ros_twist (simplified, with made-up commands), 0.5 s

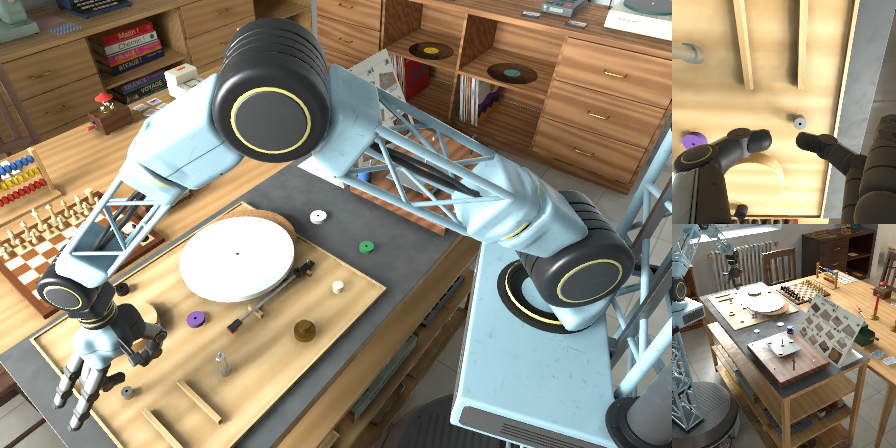R 763 260 889, -1 -1 -100, 42 91 -1, 29, tips 0 -27 158, 30 123 159, 0 25 161, -30 124 157. Base. Camera 223 590 1709, 25 -70 -67, -95 -32 -1

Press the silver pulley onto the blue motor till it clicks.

twist: {linear: {x: 0.021, y: 0.043, z: -0.028}, angular: {x: 0.00, y: 0.00, z: 0.00}}
gripper: {position: 0.029}
thumb: {thumb_x: 0.000, thumb_y: 0.000, thumb_z: 0.000}
index: {index_x: 0.000, index_y: 0.000, index_z: 0.000}
middle: {middle_x: 0.000, middle_y: 0.000, middle_z: 0.000}
ring: {ring_x: 0.000, ring_y: 0.000, ring_z: 0.000}
cmd_vel: {linear: {x: 0.000, y: 0.000}, angular: {z: 0.000}}
